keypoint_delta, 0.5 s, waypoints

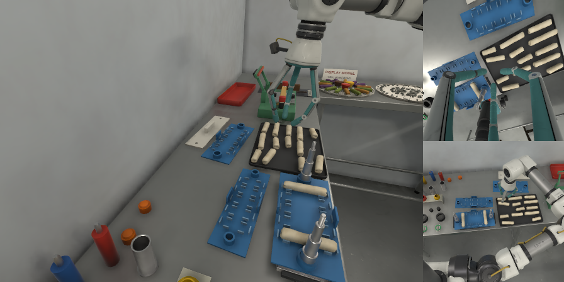R 200 259 543, -11 99 0, 96 10 25, 38, tips 0 -25 199, 21 13 199, -22 13 199. Base. Camera 414, -1 52 86, 100 2 0

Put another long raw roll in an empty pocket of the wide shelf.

R484604606486496542493503479t500501500i500499500m500500500 B500500500
